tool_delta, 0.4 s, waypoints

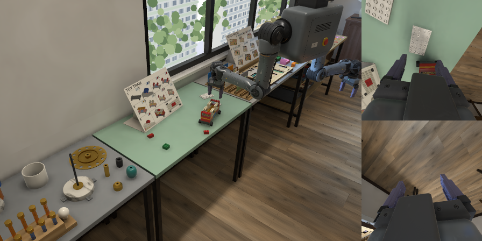R 1216 1003 1925, 0 100 0, 34 0 -94, 94. L 242 974 1830, 0 100 0, 80 0 -60, 77. Base. Camera 1080, 0 54 84, 100 0 0

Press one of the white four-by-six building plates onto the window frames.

R500501500 L520488535500500509500 B500500500
